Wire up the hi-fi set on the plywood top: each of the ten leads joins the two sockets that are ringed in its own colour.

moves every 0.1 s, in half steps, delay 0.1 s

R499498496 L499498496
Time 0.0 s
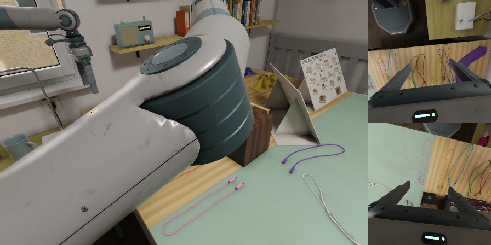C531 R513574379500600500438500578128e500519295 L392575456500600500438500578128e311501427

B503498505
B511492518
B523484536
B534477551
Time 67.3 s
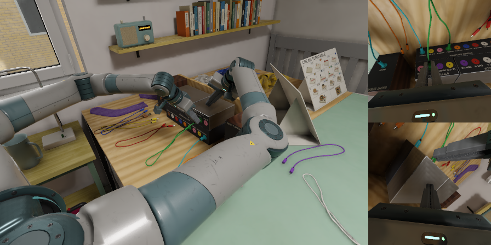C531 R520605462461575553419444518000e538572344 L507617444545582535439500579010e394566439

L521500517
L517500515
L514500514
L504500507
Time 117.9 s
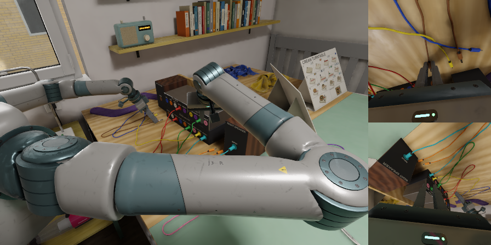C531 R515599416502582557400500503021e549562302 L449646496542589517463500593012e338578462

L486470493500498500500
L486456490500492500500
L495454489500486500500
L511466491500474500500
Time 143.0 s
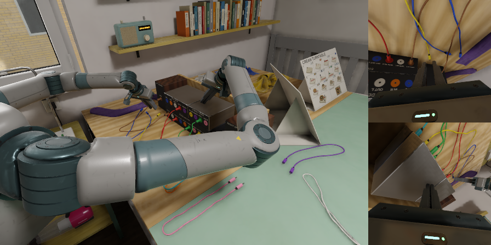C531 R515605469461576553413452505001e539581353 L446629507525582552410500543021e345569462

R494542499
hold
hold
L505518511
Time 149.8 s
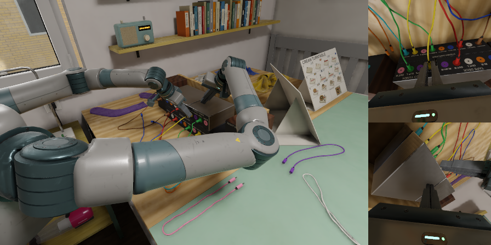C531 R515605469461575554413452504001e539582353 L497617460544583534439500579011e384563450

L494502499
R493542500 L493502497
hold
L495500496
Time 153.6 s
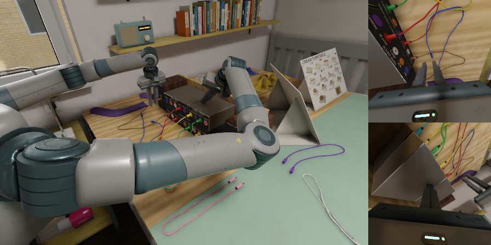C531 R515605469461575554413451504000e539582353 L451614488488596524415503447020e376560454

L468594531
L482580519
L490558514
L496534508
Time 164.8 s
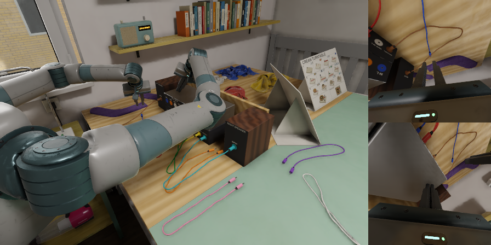C531 R484605509461576551413452505003e512575392 L429618500485582555403500474020e354560461

R496534498 L486558541
R496540498 L492540527
R496542498 L496522515
L498512508
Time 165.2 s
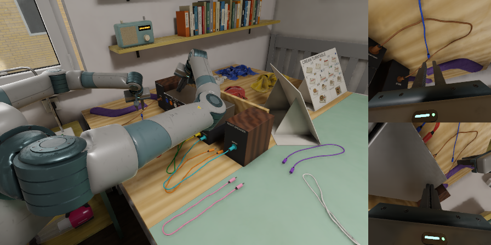C531 R484605509461575553413452504001e512576391 L425631510484582555404500472020e352567461

hold
hold
hold
hold
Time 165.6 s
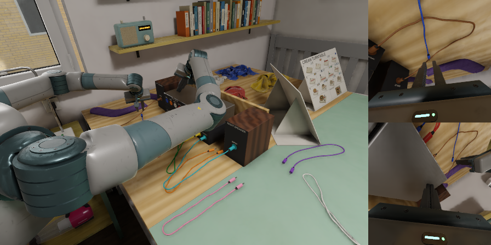C531 R484605509461575554413451504000e512576391 L425633511484582556404500472020e352568461

hold
L504502485500500500504
L509506467
L515518451
L516532448
L513550465498500501500
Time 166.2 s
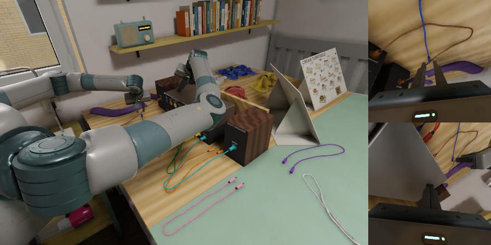C531 R484605509461575553413451504001e512576391 L426634506484582556404501472024e353569461

L508560487e514530493
L499554513
L494536531
L491518540
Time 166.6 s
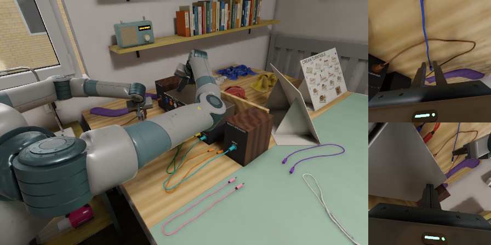C531 R484605509461575554413451504000e512576391 L428641502484582555404500472024e355574460

L487508542
L486504543
L486502543
L488502539
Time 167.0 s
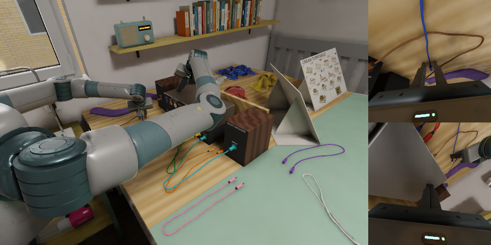C531 R484605509461575553413451504001e512576391 L427645509484582555404500472024e355575460

L491502533
L494502523
L496502515
hold
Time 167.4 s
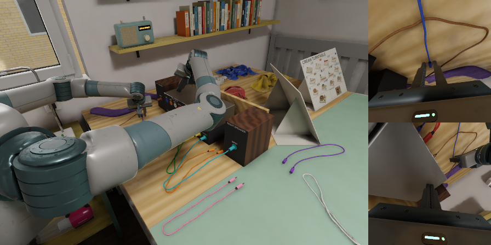C531 R484605509461575553413451504001e512576391 L425645515484582555404500472024e354575460

hold
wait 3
L498502501
L499504503500500500476
hold
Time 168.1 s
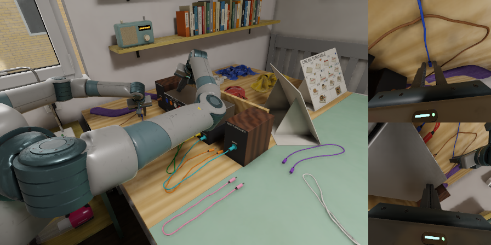C531 R484605509461575553413451504001e512576391 L425645516484582555404500472024e354575460

hold
L500502500
hold
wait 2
L503500483
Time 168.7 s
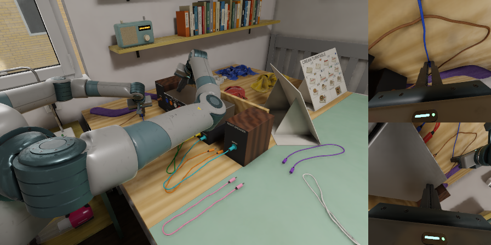C531 R484605509461575553413451504001e512576391 L425645516484582555404500472010e354575460

L508498466
L517494446e506496498
L520488436e513492498
L523468434e516480499
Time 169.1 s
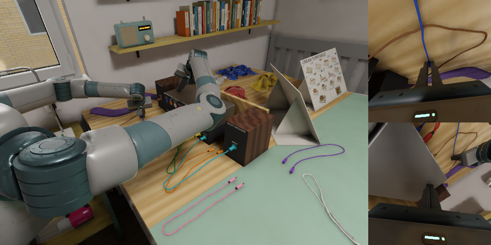C531 R484605509461575553413451504001e512576391 L426645511484582555404500472010e354575460

L527448439500504500500
L537436458500526500500
L548440475498552501500
L557446491498574501500e460458512
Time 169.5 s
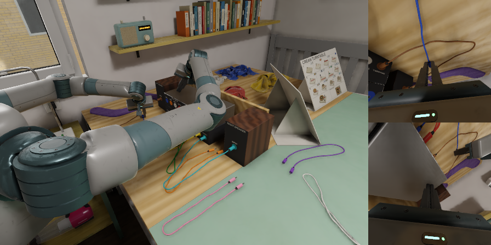C531 R484605509461575553413451504000e512576391 L431637500487581556403500476010e356571460

L564446498497586499500e448460513
L568446498499590498500e447462511
L571446498499592498500e451468509
L570448497499592498500e454472507
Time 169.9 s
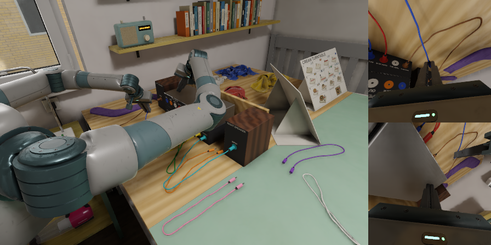C531 R484605509461575553413451504001e512576391 L441628499512582556402500522010e348564462

L567450496499590498500e463474506
L561456498501580497500
L554466502501564497500
L544478509502540499500
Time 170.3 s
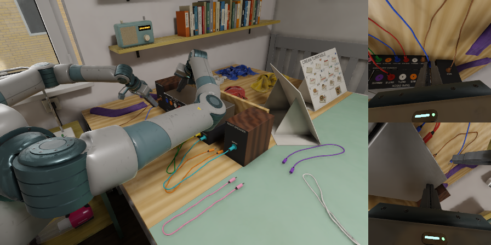C531 R484605509461575554413451504001e512576391 L453620498539582542426500568010e342559463

L535492513500520500500
L522500512
L513504508
hold
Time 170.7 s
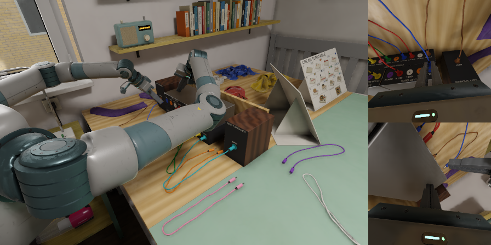C531 R484605509461575553413451504001e512576391 L459617499546582535439500580010e344559463

hold
L499502503
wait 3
L504502502500502500500
L509500503500506500500
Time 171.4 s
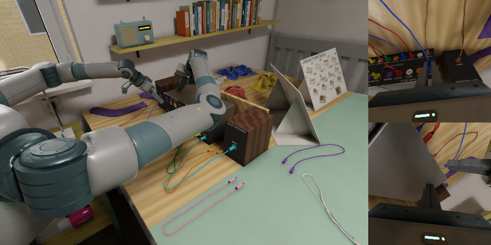C531 R484605509461575553413451504001e512576391 L460617500546582535440500580010e345559463

L513500506
L513500508
L512502511
L511502509
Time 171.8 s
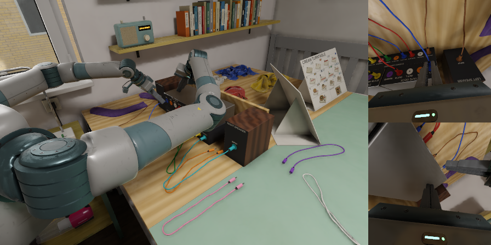C531 R484605509461575553413451504001e512576391 L462617501547582533442500581010e347559463

L508500509
hold
hold
hold
